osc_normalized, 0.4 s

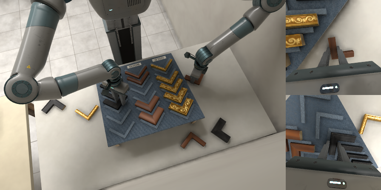R 435 -142 99, 22 -2 -98, -69 -71 -14, 33. L 394 319 20, 0 0 -100, -73 68 0, 28. Base. Camera 818 -104 1086, -36 9 -93, 28 96 -2

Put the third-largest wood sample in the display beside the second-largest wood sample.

[-0.013, -0.004, 0.049, 0.000, 0.000, 0.000, 0.49, 0.004, 0.003, 0.085, 0.000, 0.004, -0.001, 0.72, 0.000, 0.000, 0.000]
